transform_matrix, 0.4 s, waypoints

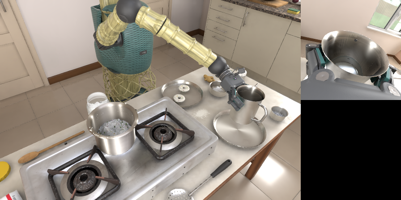R 1032 -19 203, 95 -12 -30, -13 -99 0, 101. Camera 1306 -749 785, -61 45 -65, 59 81 0
matrix: 0.299 -0.129 0.945 1.032 -0.043 -0.992 -0.122 -0.019 0.953 -0.005 -0.302 0.203; gripper: 0.101

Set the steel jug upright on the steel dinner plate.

matrix: 0.304 -0.118 0.945 1.042 -0.041 -0.993 -0.111 0.006 0.952 -0.005 -0.307 0.142; gripper: 0.091
